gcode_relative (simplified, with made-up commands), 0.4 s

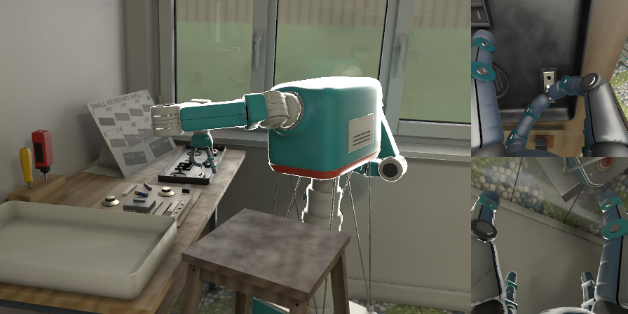R 152 -253 553, -2 2 -100, 99 13 -2, 126, tips 0 -73 123, 72 0 123, 0 72 123, -72 0 123. L 377 248 779, -2 -2 -100, -21 -98 2, 3, tips 0 8 112, 77 0 121, 0 -9 111, -77 0 121. Base. Camera -731 1392 1291, 61 -74 -29, -76 -64 3

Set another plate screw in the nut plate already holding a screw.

T2 G91 G1 X-0.4 Y-0.8 Z-14.9 A-2.5 B1.7 C0.0 S0.0
